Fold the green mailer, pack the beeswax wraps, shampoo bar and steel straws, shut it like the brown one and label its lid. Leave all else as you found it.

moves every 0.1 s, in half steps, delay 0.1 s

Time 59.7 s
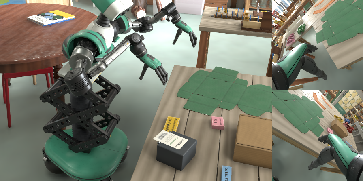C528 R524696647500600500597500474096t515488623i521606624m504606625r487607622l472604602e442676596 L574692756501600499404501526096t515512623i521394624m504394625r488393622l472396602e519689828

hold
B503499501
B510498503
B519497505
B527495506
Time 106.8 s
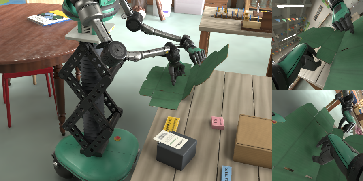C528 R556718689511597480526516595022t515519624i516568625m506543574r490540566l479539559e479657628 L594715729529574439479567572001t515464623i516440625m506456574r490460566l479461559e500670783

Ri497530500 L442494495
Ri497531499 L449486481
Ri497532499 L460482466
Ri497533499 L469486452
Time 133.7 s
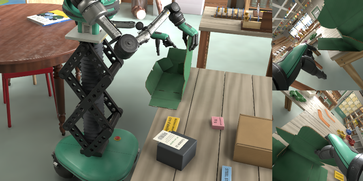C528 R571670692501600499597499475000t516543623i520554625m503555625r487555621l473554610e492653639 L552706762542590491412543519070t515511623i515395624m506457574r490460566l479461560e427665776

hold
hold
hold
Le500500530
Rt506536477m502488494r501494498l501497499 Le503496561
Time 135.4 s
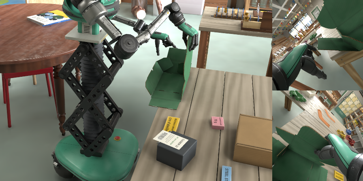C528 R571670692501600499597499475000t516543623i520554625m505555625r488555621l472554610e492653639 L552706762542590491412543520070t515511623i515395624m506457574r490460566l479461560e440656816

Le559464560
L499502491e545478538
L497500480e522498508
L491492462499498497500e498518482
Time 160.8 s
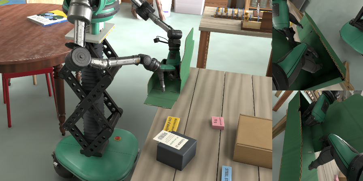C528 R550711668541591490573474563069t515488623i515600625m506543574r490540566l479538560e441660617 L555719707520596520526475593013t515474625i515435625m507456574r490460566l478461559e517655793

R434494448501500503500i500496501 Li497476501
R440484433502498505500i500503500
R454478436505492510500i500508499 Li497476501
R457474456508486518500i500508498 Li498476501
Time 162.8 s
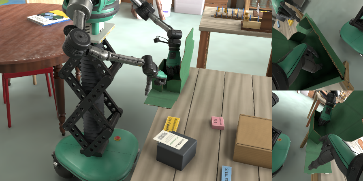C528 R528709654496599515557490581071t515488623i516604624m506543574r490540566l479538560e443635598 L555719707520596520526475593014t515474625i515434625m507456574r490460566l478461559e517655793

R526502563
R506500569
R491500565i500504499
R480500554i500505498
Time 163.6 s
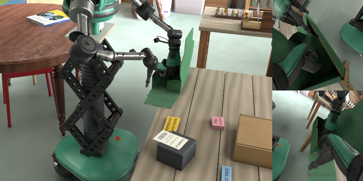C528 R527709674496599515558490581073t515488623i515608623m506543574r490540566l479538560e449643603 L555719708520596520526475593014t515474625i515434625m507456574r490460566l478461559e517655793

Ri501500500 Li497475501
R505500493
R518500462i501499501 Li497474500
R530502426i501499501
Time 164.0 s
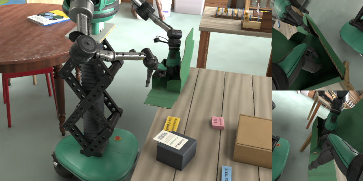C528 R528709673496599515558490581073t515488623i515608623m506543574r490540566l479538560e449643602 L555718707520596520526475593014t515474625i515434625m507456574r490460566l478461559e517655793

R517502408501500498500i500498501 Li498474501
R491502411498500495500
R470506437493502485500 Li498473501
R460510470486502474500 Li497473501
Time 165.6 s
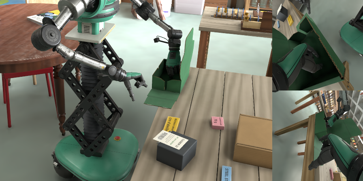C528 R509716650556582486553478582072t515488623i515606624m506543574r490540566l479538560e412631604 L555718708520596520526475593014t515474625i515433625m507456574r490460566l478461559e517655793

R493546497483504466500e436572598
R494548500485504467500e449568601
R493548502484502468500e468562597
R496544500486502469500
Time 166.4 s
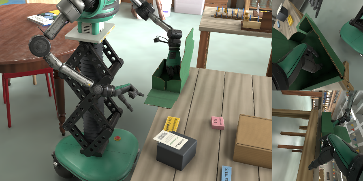C528 R508729649580552471547474584072t515488623i515606624m506543574r490540566l479538560e396653636 L555718708520596520526475593015t515474625i515433625m507456574r490460566l478461559e517655793

R503502497
R514510497500502500500 L499518502
R527520497500504500500 L499516502
R538516495 L500514500
R544504491 L500512500
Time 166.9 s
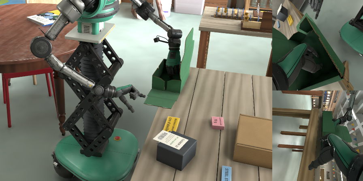C528 R510731649580552470549474584072t515488623i515606624m506543574r490540566l479538560e398655637 L555718708520596520526475593015t515474625i515432626m507456574r490460566l478461559e517655793

R531476490 Li498476499
R512450492 Li498480498
R503436503 Li499486498
R508434514 Li500490499
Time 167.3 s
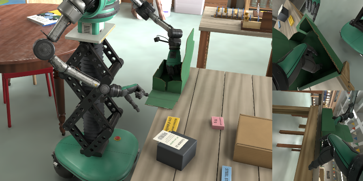C528 R516727647579552469549475583072t515488623i516606624m506543574r490540566l479538560e400655634 L556717707520596520526475593021t515474625i513421627m507456574r490460566l478461559e517655793

R514438526i498501499 L499516504504500500500i500492500
R516444538i497503499 Li501495501
R519456546i497505498 Li501497501
R521464546502500501500 Li501499501
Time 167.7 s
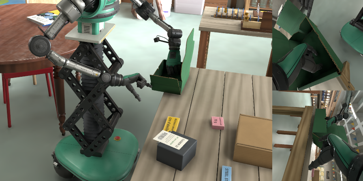C528 R517714652579553469549475583070t515488623i516602625m506543574r490540566l479538560e396651633 L556718707521596519526476593020t515474625i513421626m507456574r490460566l478461559e517655793

R521470529507496511500i498505498 Li501500501
R520476510511490523500i499505498 Li501502501
R521478495512486530500 Li502503501
R522478493513484533500i500507497 Li502504500
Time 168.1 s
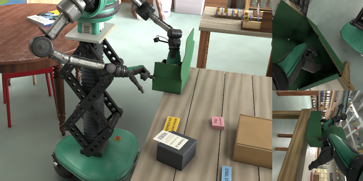C528 R521708659576560474549476584070t515488623i514603625m506543574r490540566l479538560e401650625 L555718707521596519526476593019t515474625i514425626m507456574r490460566l478461559e517655793

R522478493513484533500 Li502503500
R519480494512486530500i501506498 Li501503500
R517482496510490525500 Li501502500
R513486494507492520500 Li501502500
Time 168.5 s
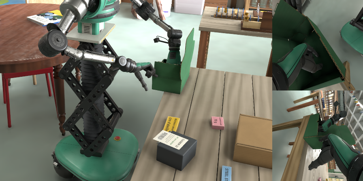C528 R524704658562577488544478587071t515488623i514604624m506543574r490540566l479538560e421635602 L556718707521596520526475593016t515474625i515430626m507456574r490460566l478461559e517655793

R511488493506492517500 Li501501500
R510488491506494517500i500502499e544456478
R513486488506496517500i500501500
R514484490506494519500i501500500 Li499495501
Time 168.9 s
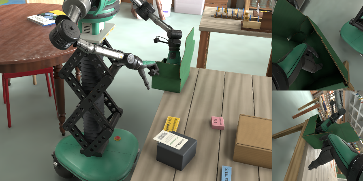C528 R526702658551586495542480589073t515488623i515608623m506543574r490540566l479538560e433623595 L556719707521596520526475593013t515474625i516436625m507456574r490460566l478461559e517655793

R518482492506494519500i500501500 Li499494501
R518480496509492522500i500501500 Li499493501
R520476497511490528500i499500500 Li499492501
R526472495512488530500 Li499492501
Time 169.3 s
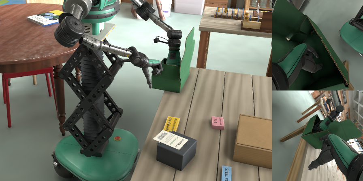C528 R528699656538592501540482590072t515488623i516607623m506543574r490540566l479538560e438620593 L555719707521596521526474593013t515474625i516437625m507456574r490460566l478461559e517656793

R527472495513486533500 Li499491502
R527478502513488528500i500501500e546526509 Li499491502
R529490515514490520500e545528511 Li499490502
R531502525514492514500t500504501i500496501 Li498489502
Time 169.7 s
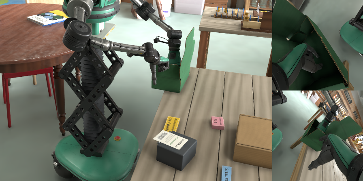C528 R532694656517598512535482592072t515488623i515606624m506543574r490540566l479538560e446625594 L556719707521596521526474593013t515474625i516436625m507456574r490460566l478461559e517655793

R532506529513492511500i500495501
R531508526511496506500t500504501i500496501 Li498488502
R524512526508498501500
R520516527506500500500t500506500i499496500 Li498487502
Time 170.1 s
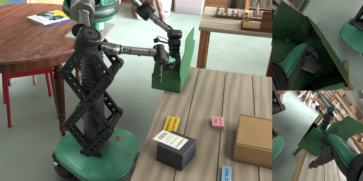C528 R538694662508597522531476592064t515492624i516599625m506543574r490540566l479538560e455632598 L555719708521596521526474593013t515474625i515436625m507456574r490460566l478461559e517655793

R519518529504500500500
R518520526503502499500t500504500 Li498486502
R516522521t500506501i500494501m500500499l500501499
R515524518t500519501i500482500m500500497r500500497l501500498 Li498485502
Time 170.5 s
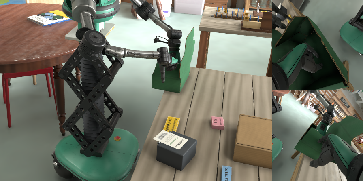C528 R542697667508596526530472591055t515498624i516592626m506543574r490540566l479538560e459637601 L555719708521596521526474593013t515474625i515435625m507456574r490460566l478461559e517655793

R513524516t502534498i502467497m500500497l501500497
R510524512497500501500t503545491i504456489m500500497r500500497l501500497 Li498485502
R507524509493500502500t499490499i499511499m500500503r500500502l500500501 Li498484502
R504526508490500503500t498479501i497524502m500500502r500500502
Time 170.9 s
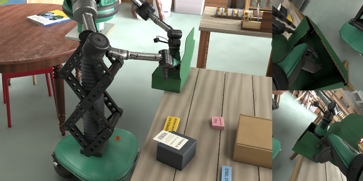C528 R545701671509596526531472591005t517532623i517561623m506543571r490540563l479539557e462640603 L555719708521596521526474593013t515474625i515435625m507456574r490460566l478461559e517655793

R504528506490500503500t498473502i496531502m500500502
R504522506488500504500t500498500i498508500m500500501r500500501 Li498483502
R503518503485500505500
R501516503485500507500i500495501
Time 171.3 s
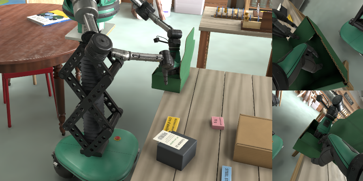C528 R545706672507598519531479593040t514511624i514588625m506543573r490540565l479539559e465641605 L555718708521596521526474593014t515474625i515435625m507456574r490460566l478461559e517655793

R500516500483500506500i500495501 Li498482501
R501514498486500503500i501494500
R501510498493500502500i501493500e511492500 Li498482501
Ri501493500e506494500
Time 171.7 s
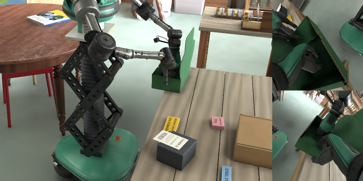C528 R545708673503600509532490594032t515516624i514583625m506543574r490540566l479539559e468641606 L556718708521596521526474593014t515474625i515434625m507456574r490460566l478461559e517655793

Ri501493500
Li498482501
R499504497497500501500t500503500i501499500
R499504497494500504500t500504500i501501500
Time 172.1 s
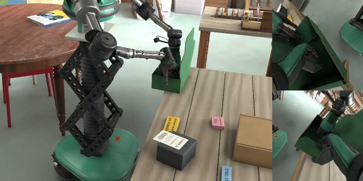C528 R545709673503600508532491594030t515516624i514579625m506543574r490540566l479539559e468640606 L556718708521596521526474593015t515474625i515432625m507456574r490460566l478461559e517655793

R499506497490500505500t500504500
R500506496488500504500t500504500
R500506496487500506500t500504500 Li498485502
R500506496487500506500t500504500i500499500 Li498486502
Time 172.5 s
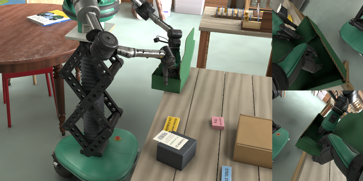C528 R545709672501600502532498595027t515521624i515581625m506543574r490540566l479539559e470639606 L556718708521596521526474593015t515474625i515431625m507456574r490460566l478461559e517655793

R498508495487500506500t500504500
R498510495485500505500t500503500 Li498486501
R498510495488500504500t500503500i501499500
R498512495490500503500t500503500 Li498487501
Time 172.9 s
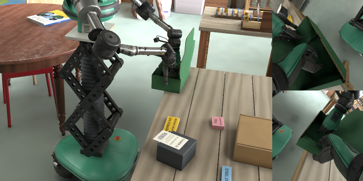C528 R545710672498600493532507594022t515525624i515582625m506543573r490540566l479539559e473638607 L555718708521596520526475593015t515474625i515431626m507456574r490460566l478461559e517655793

R496512494494500504500t499503500
R496512494494500504500t500503500 Li499488501
R496514492t500503500i500499500
R496512494497500503500t500503500
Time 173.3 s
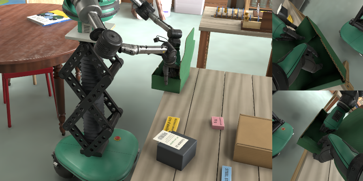C528 R545710672497599488532512594019t515529624i515582625m506543572r490540566l479539559e474638608 L555718708521596520526475593015t515474625i515431626m507456574r490460566l478461559e517655793

R496512494t500503500
Rt500503500i500499500m500500503 Li499489501
Rt500503500
Rt500503500
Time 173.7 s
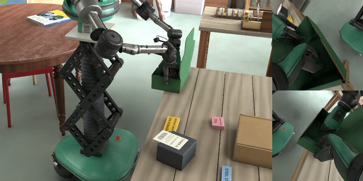C528 R544710672496599487532514594016t515532624i515582625m506543571r490540566l479539559e475638608 L555718708521596520526475593015t515474625i515431626m507456574r490460566l478461559e517655793

Rt500503500 Li499489501
Rt500500499i500498500
Rt500505498i500492500m500500502r500500499 Li499490501
R496510494497500501500i501492500m500500501l500501499
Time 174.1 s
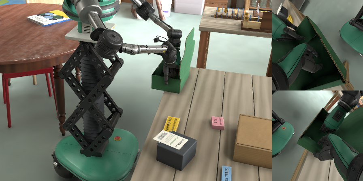C528 R544710672496599487532514594013t515535624i515582625m506543571r490540566l479539559e475638608 L555718708521596520526475593015t515474625i515432626m507456574r490460566l478461559e517655793

R496510494497500503500r500501498l500501498
R498508495t500505499m500500501
Rm500500501 Li499490501
Rt500506498i500493500 Li499491501
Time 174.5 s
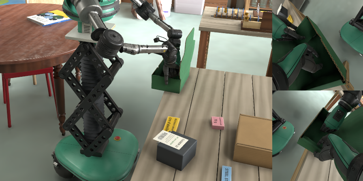C528 R544710672495599485532515594011t515536624i515579625m506544570r490541564l479540557e475638608 L555718707521596520526475593015t515474625i515432626m507456574r490460566l478461559e517655793

Rt501508498i501491500m500499500r500500499
Rt501509497i501490499l500500499
R496502492502500501500t501511497i501489499
R496496492504500500500t501513496i500490498m500500499r499500499
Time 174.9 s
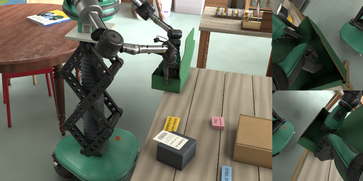C528 R544710671495599485532516594008t515537624i515576625m506544570r490541563l478540557e475638608 L555718707521596520526475593015t515474625i515432625m507456574r490460566l478461559e517655793

R498492493507500498500t502514495i501489498 Li499491501
R500488496510500497500t502513496i501488498r500500499l501500499 Li499491501
R501486498510500497500t502513496i502487498
R501486498508500496500t502514495i502486497m500500499
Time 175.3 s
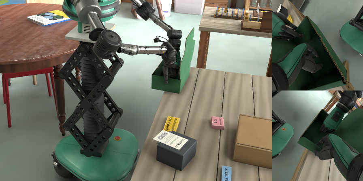C528 R544709670497599490532510594001t516542623i515572625m506544569r490541562l479540556e473638607 L555718707521596520526475593015t515474625i515433625m507456574r490460566l478461559e517655793

R501488498t502516494i502485497r500501499
Rt502517493i501484496l500500499
R502500501t502518493i502483496
R502508501499500502500t502519492i502481495m500500499r500500499
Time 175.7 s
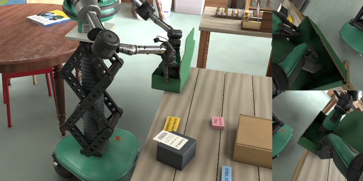C528 R544708670498600493532507595000t516544623i515571625m506544568r490541561l479540555e471637606 L555718707521596520526475593015t515474625i515432625m507456574r490460566l478461559e517655793

R501514503t502521491i502480495
R500520500497500501500t503523490i502480494l500501499 Li499491502
R500520500t503524489i503479494 Li499492502
Rt503526488m500500499r500500499
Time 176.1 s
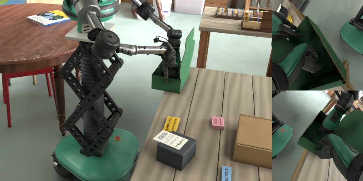C528 R544708670498600492532508595000t516543624i515569625m506544567r490541560l478540554e472638606 L555718707521596521526474593015t515474625i515432626m507456574r490460566l478461559e517655793

Rt504527487i503478493
Rt503527487i503476492
Rt502524489i502478493
R500520500494500504500t501510496i501491498
R501522503492500505500t500499500i500501500
R500524504490500505500
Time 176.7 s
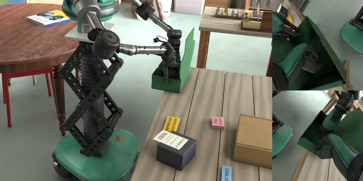C528 R544708671498600492532509594000t516542624i515569624m506544567r490541559l478541554e472638607 L555718707521596520526474593015t515474625i515433626m507456574r490460566l478461559e517655793

R500520504490500505500t500500499i500502500
R501510503492500504500t501500499i501502500 Li499491501
Rt501498499i501504500m500500501r500500501
R501506498497500501500t500488499i500509501m500500503r500500502l500500502
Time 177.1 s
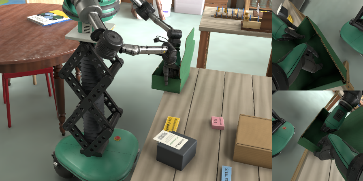C528 R544711671495599486532515594007t516537624i516573624m506544566r490541559l478541554e475639608 L555718707521596520526475593014t515474625i515433626m507456574r490460566l478461559e517655793

Rt499482499i499509501l500500503
Rt499486500i499507501m500500504r500500502 Li500492500
R499506497t499501501m500500509r500499505l501498504
Rt500505501i500501500m500500508
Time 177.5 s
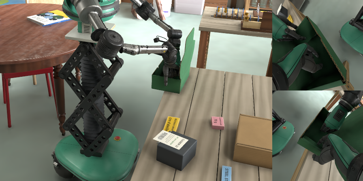C528 R544711672495599485532515594028t515521624i515584626m506544567r490541562l478541556e475639609 L555718707521596520526475593015t515474625i515432625m507456574r490460566l478461559e517655793

Ri500501499m500500506
Rt500505500i500501500
Ri500501500 Li499493502
Rt500504500
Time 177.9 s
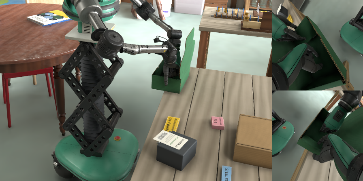C528 R545710672496599485532515594023t515527625i515586625m506543572r490540566l479539560e475639609 L556718707521596520526475593015t515474625i515432625m507456574r490460566l478461559e517655793

Rt500504500 Li499494502
hold
Rt500503500
Rt500504500
